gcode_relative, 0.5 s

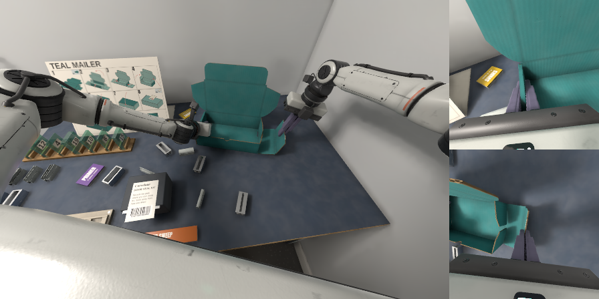R 618 -127 63, 0 25 -97, 2 -97 -25, 2. L 651 222 20, 81 2 -58, 1 -100 -2, 9. Base. Head 12 52. Camera 142 15 511, 60 13 -79, 21 -98 0

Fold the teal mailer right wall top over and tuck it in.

T1 G91 G1 X-1.0 Y19.3 Z31.7 A-5.1 B-0.2 C0.1 S0.0
T2 G91 G1 X0.0 Y0.0 Z0.0 A0.0 B0.0 C0.0 S0.0
